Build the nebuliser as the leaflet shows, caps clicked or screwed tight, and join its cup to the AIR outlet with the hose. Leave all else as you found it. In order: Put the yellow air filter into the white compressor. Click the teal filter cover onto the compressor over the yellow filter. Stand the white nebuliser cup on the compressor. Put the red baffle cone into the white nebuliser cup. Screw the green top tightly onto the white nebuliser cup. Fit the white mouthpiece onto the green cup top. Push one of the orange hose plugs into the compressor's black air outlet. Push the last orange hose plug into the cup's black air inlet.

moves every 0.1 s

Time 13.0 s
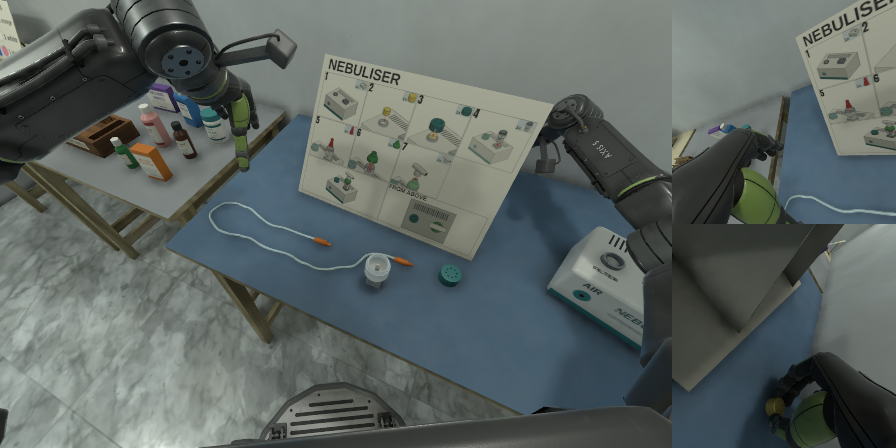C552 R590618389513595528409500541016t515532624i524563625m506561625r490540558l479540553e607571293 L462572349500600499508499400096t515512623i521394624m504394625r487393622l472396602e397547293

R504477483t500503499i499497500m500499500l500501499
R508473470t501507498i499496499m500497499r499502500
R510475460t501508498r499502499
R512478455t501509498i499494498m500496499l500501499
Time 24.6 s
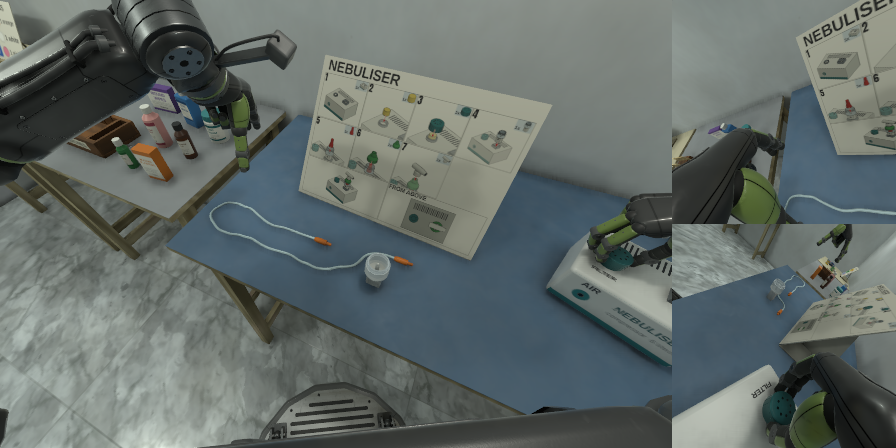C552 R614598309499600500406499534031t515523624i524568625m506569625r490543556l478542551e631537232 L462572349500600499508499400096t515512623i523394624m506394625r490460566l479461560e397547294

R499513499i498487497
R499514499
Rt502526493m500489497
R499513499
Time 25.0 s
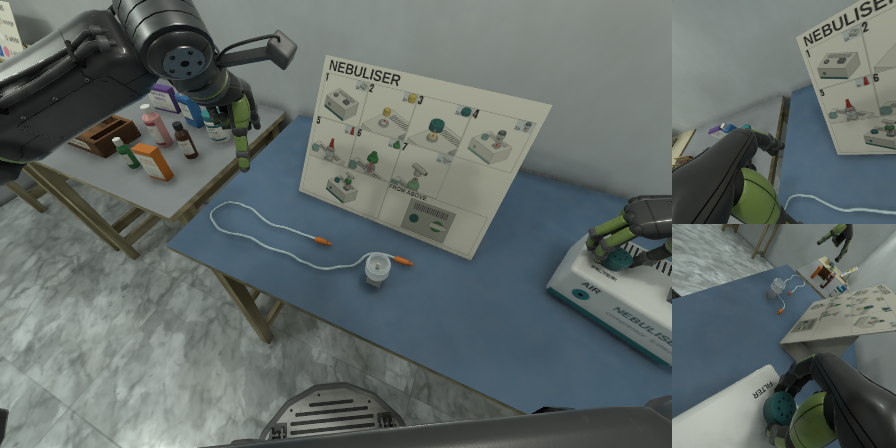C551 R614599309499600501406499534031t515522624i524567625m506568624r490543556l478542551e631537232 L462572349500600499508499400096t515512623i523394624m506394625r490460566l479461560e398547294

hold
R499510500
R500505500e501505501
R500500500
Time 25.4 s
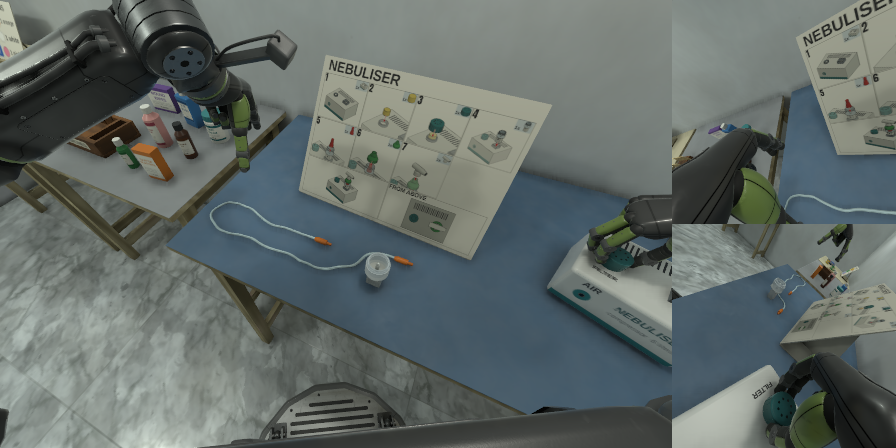C551 R614599309499600500406499534031t514522624i524567625m506568624r490543556l478542551e631538232 L462572349500600499508499400096t515512623i523394624m506394625r490460566l479461560e397547294

R499496501499500500500t503525493i499489497m500490497
R499494501t502523494m500491497
R499494500t501520495i498490498m500492498
Rt501518496i498491498m500493498
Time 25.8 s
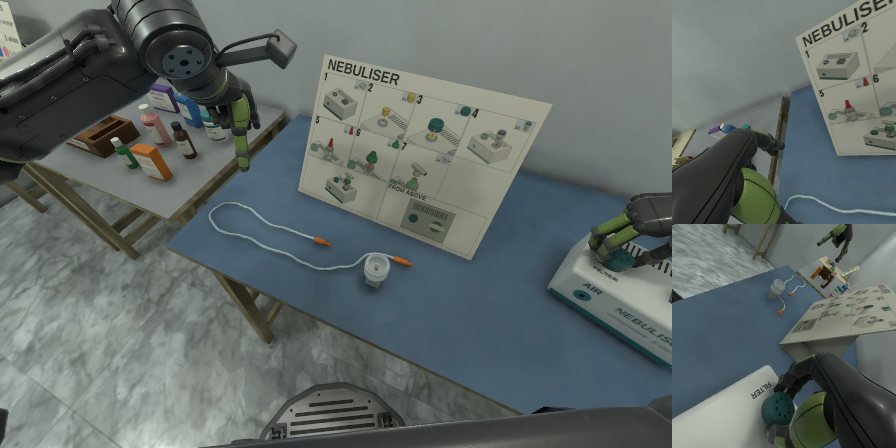C552 R614598308499600499406499534032t515522625i524568626m506569625r490543556l478542551e630538231 L462572349500600499508499400096t515512623i523394624m506394625r490460566l479461560e397547293

Rt501516496i498492498m500494498
Rt500514497i499493498m500494498
Rt500507499i499496499m500497499 L507503493500505500500t500489501i501515501m500512500
R499495500t500501500i500499500m500499500 L521510484500513500500
R499494500t500498500i500502500m500502500 L532515476500519500500t500487501i500513500m500512500
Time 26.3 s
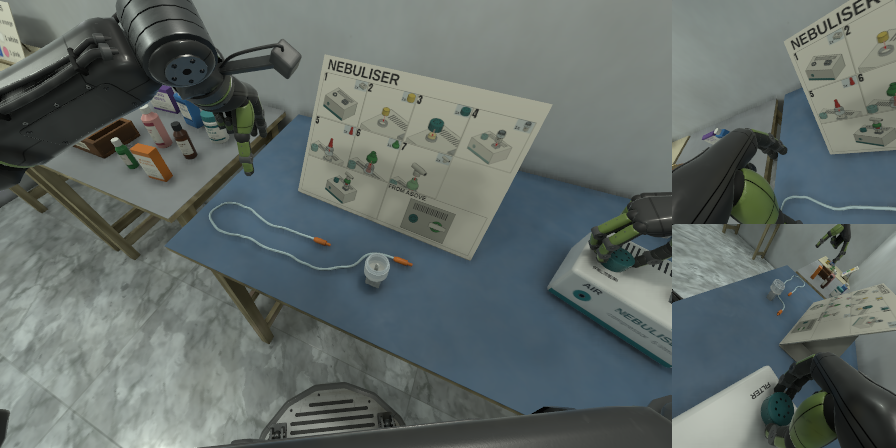C552 R614597308499600499406499534033t515521625i524569626m506569625r490543556l478542551e630538231 L464573347500600499503499400089t515506624i524403626m506400625r490460566l479461560e397549294

Rt500497500i500504500m500504500 L536517473500522500500t500495500i500504500
R501490498500501500500t500491499i500512499m500511499r500499502l500499501 L538518473500522500500t500494500i500502500m500505500
R504479497500503500500t500491499i499512499m500510500r500497503l501498505 L538518473500522499500t500495500i500503500m500502500
R515474494500509500500t500495499i499508499r500498506l500499504 L537517472500523499500t501480500i499510500m500509499r500499498l500500498
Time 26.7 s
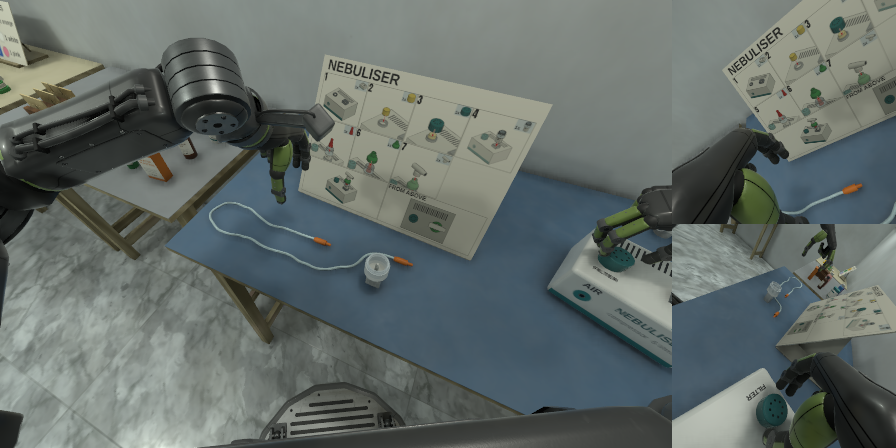C552 R615592308499600500407499536051t515513624i524579625m507578625r490541557l478540552e630537230 L482582335500600499467499406070t515496624i524412625m506410625r490460566l479461560e401554297

R531478488499516500500t500499500i500502500r500499504l501498504 L537517473500522500500t500493500i500504500m500504500r500500499l500500499
R543484484500521500500t500501500l500499504 L537517473500522500500t500503500i500497500m501500500r500500501l500500501e516509509
R548489482500523500500r500500502l501499504 L538517472500522499500r500500501l500500501
R548491482500522500500r500500502l500501503 L537517473500522499500m500498500
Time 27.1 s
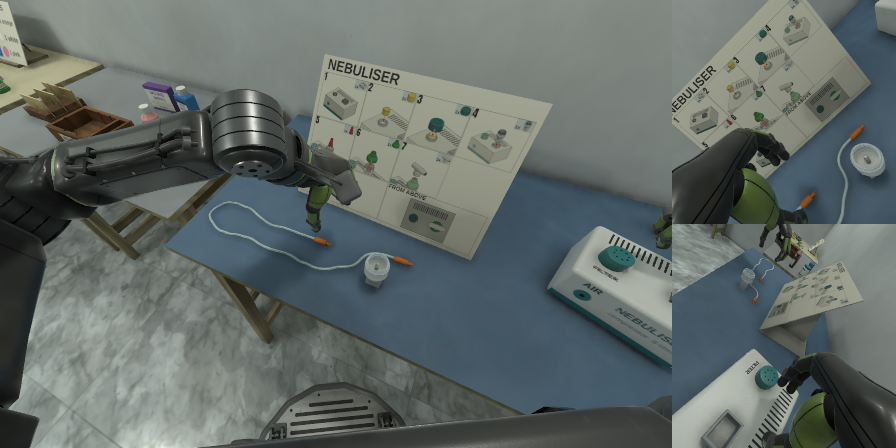C552 R631585302498600500420499561054t515512624i524581625m507581625r490540562l478539558e627531222 L499589323500600500438500422064t515492625i524413625m507412625r490460566l479461560e408558300

R547492483500522499500r500500502l501500502e496496487 L537517474500523500500
R547493483500522499500r500500502 L536517474499522500500
R547493483500523500500r500500502 L534516475499520499500
R546494483499522500500r500500502 L525512482500515499500
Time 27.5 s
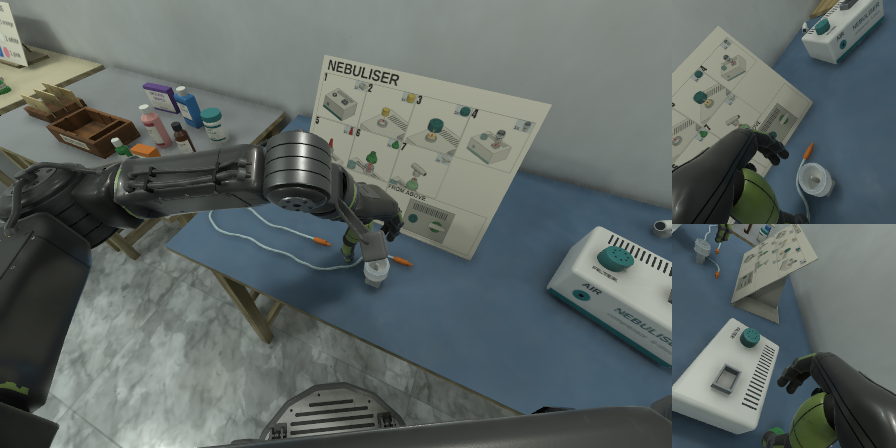C552 R652583295498600500445499583054t515512624i524581625m507581625r490540565l479539560e626530217 L515597312500600499416499446067t515494625i524412625m506412625r490460566l479461560e418564304

R544494484499521499500 L511505492
R532496488500515499500 L501501498500502500500
R514497495500507499500
hold
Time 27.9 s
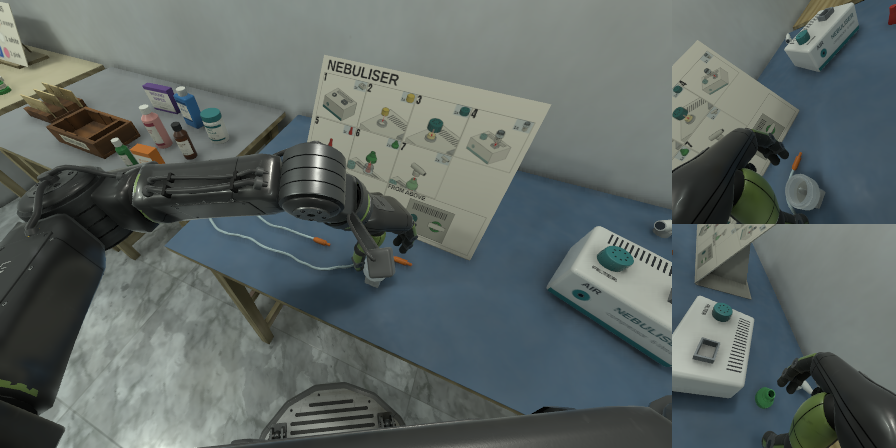C552 R666581291498600500465499594054t515512624i524581625m507581625r490540566l479539560e625529218 L518599310500600500412500452067t515494625i524412625m506412625r490460566l479461560e420565305

hold
R499499500
hold
hold
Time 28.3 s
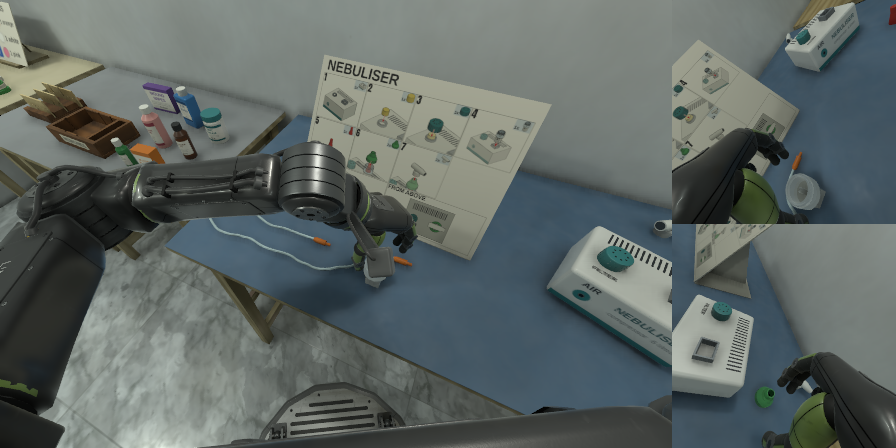C552 R666581291499600500465500594054t515512624i524581625m507581625r490540566l479539560e625529218 L518598310500600499413500452067t515494625i524412625m506412625r490460566l479461560e421565305

R498499500
hold
L498499500
hold
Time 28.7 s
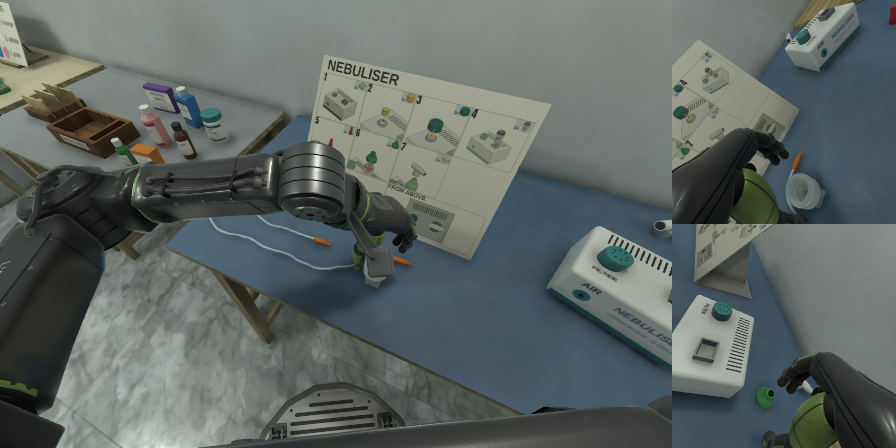C552 R666581291499600500465500594054t515512624i524581625m507581625r490540566l479539560e625529218 L518598310500600499413500451067t515494625i524412625m506412625r490460566l479461560e420565305

hold
hold
L499499500500494500500
L499499500500489499500
L499499500500487499500
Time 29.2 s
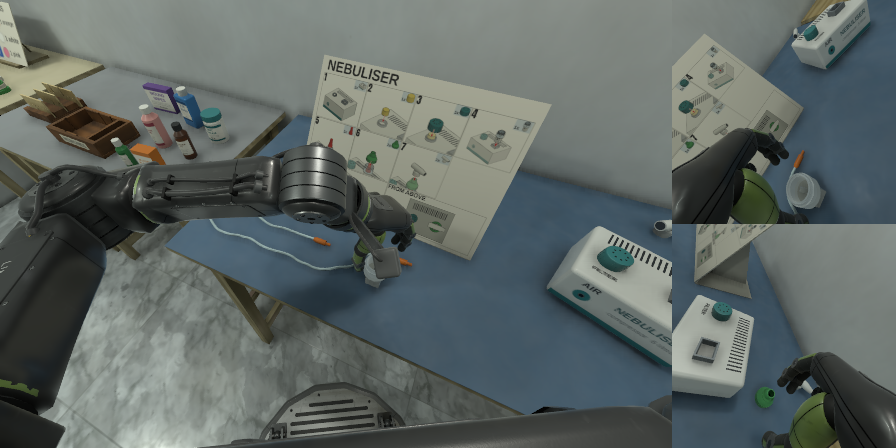C552 R666581291499600500465500594054t515512624i524581625m507581625r490540566l479539560e625529218 L518598310500600499417500445067t515494625i524412625m506412625r490460566l479461560e421565305

L498499500500487500500
L499499500500492500500
L499499500
hold
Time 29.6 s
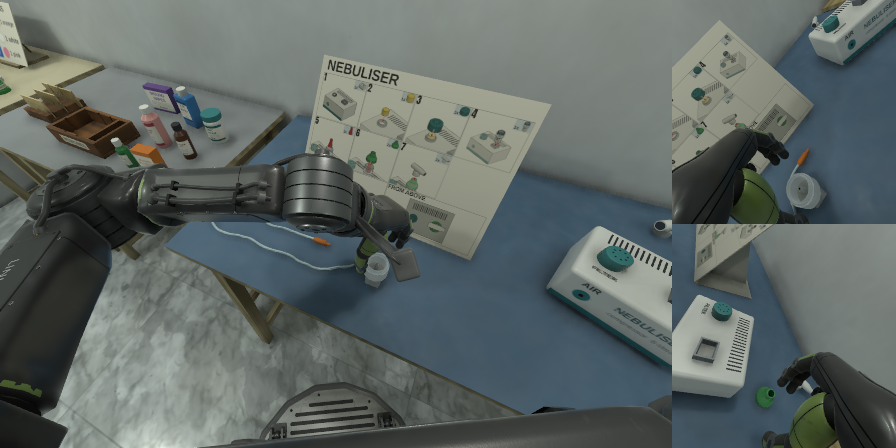C552 R666581291499600500465500594054t515512624i524581625m507581625r490540566l479539560e625529218 L517598310501600499424500435067t515494625i524412625m506412625r490460566l479461560e423565305

hold
L499515500t500489500i500512500m500512500
L499529501
L499528500t500489500i500511500m500512500e499514497
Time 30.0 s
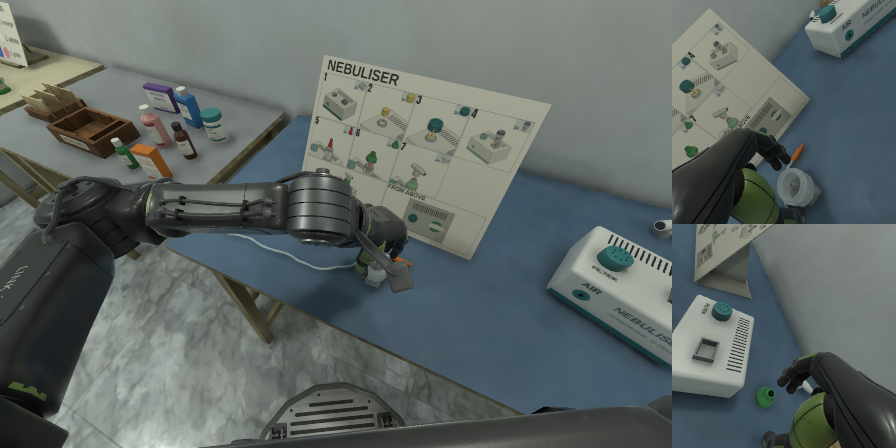C552 R666581291499600500465500594054t515512624i524581625m507581625r490540566l479539560e625529218 L517606310500600499424500435048t515485625i524422626m506422625r490460566l479461560e422569304

L499517500t500491500i500505500m500505500
L499508500t500498500i500505500m500505500
Lt500497500
Lt500495498i500503499m500503499
